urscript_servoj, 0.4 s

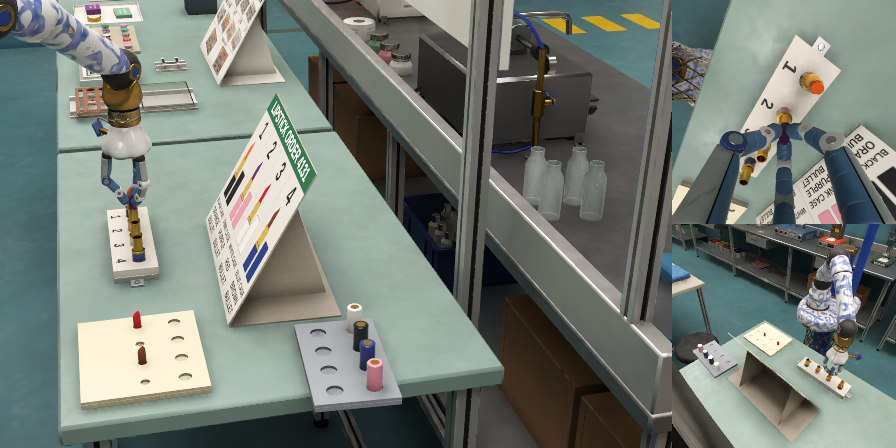R joints -36 43 8 84 -7 54 43, 464 353 95, 0 0 -100, 100 5 0, 8, tips 0 -11 147, 10 6 147, -11 7 147. Torso joints 587. Base. Camera 418 -1474 883, 22 88 -43, 97 -24 0
servoj([-0.6257, 0.7510, 0.1387, 1.4623, -0.1136, 0.9398, 0.7420])
rq_move(241)
set_thumb([0.000, -0.011, 0.147])
set_index([0.010, 0.006, 0.147])
set_middle([-0.011, 0.007, 0.147])
set_torso([0.587])
set_base([0.000, 0.000, 0.0000])

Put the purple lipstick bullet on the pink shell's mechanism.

servoj([-0.6258, 0.7661, 0.1367, 1.4663, -0.1153, 0.9205, 0.7420])
rq_move(255)
set_thumb([0.000, -0.006, 0.144])
set_index([0.005, 0.003, 0.145])
set_middle([-0.005, 0.002, 0.143])
